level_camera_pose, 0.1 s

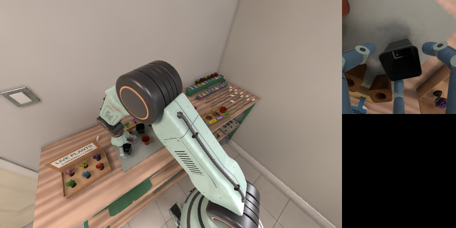R -264 622 323, 0 100 0, -78 0 -63, 77, tips 0 -47 146, 41 23 147, -40 23 146. Base. Head -33 46. Camera 1534, 0 72 69, 100 0 0
R434655331500600500422500437077t500500500i500500500m500500500 B500500500 E500500

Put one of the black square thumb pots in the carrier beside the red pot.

R434656331500600500422500437078
